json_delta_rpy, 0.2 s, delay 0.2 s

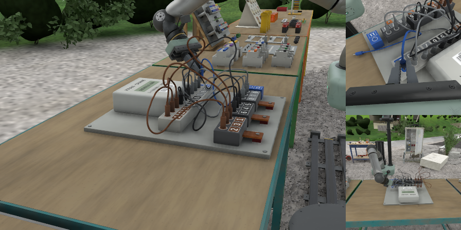R 530 211 893, -68 36 -64, 47 88 0, 11. Base. Camera 195 1307 1170, 34 -87 -35, -93 -36 -1

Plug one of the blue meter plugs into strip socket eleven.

{"arm": {"position": {"x": 0.1, "y": -0.3, "z": 0.5}, "grip": 0.00}}
